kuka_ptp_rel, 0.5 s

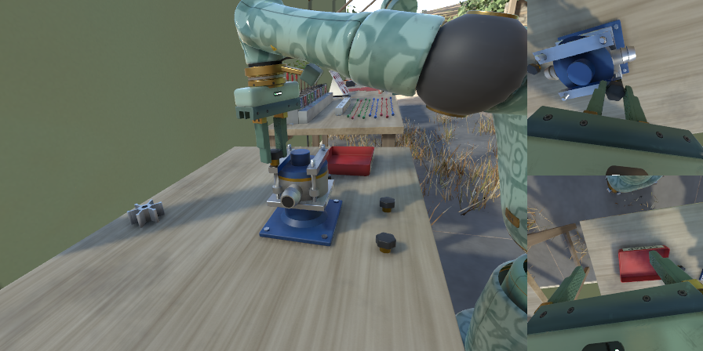R joints 146 58 -93 123 -103 130 -159, 399 -244 214, 0 0 -100, 0 100 0, 110. L joints 121 27 -84 61 -135 134 134, 654 218 163, 0 0 -100, 53 85 0, 29. Torso joints 166. Base. Camera 517 686 309, 30 -88 -36, -95 -28 -11

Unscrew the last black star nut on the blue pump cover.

R: PTP_REL {A1 0.04, A2 0.03, A3 0.04, A4 0.06, A5 0.03, A6 0.03, A7 0.04}
L: PTP_REL {A1 -2.67, A2 0.06, A3 5.65, A4 0.58, A5 -7.14, A6 4.57, A7 37.47}
L: GRIP(0.7)
